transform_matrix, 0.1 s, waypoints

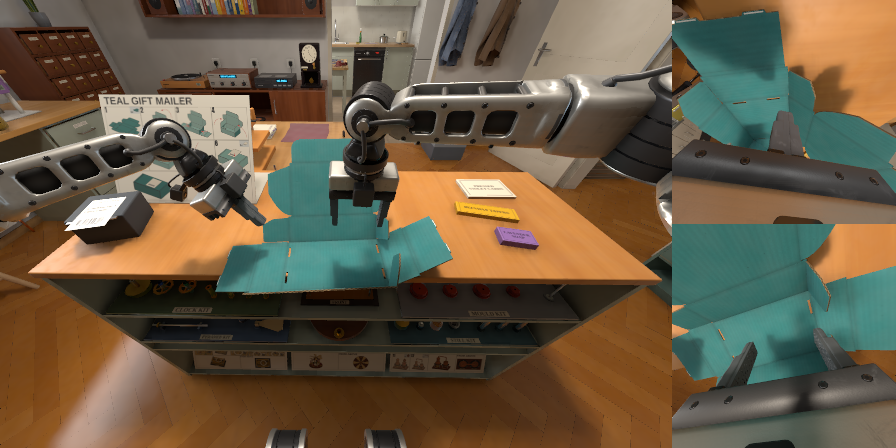R 468 -43 118, 12 1 -99, -3 -100 -2, 80. L 495 170 93, 8 -50 -86, 96 -21 21, 0. Base. Head 0 42. Camera 124 0 414, 74 0 -67, 0 -100 0
right matrix: 0.993 -0.029 0.118 0.468 -0.030 -0.999 0.012 -0.043 0.118 -0.016 -0.993 0.118; gripper: 0.080
left matrix: 0.285 0.955 0.078 0.495 0.841 -0.210 -0.498 0.170 -0.459 0.208 -0.864 0.093; gripper: 0.000
base: 0.000 0.000 0.000
head: 0.002 0.732

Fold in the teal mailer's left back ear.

right matrix: 0.992 -0.005 0.126 0.468 -0.006 -1.000 0.013 -0.023 0.125 -0.014 -0.992 0.068
left matrix: -0.034 0.984 0.175 0.515 0.798 0.132 -0.588 0.200 -0.602 0.120 -0.790 0.083
head: 0.004 0.729
